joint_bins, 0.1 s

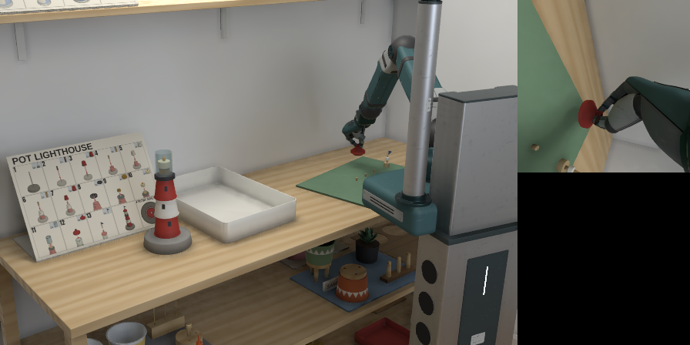R joints 14 51 88 -8 -49, 742 -184 102, 23 -53 -82, 92 40 0, 2, tips 16 35 124, 16 58 125, 7 45 63. Torso joints 610. Base. Camera -1275 1140 833, 86 -39 -33, -41 -91 0

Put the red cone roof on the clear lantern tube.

123 119 140 126 128 0 128 128 128 128 128 128 128 128 128 128 128 128 128
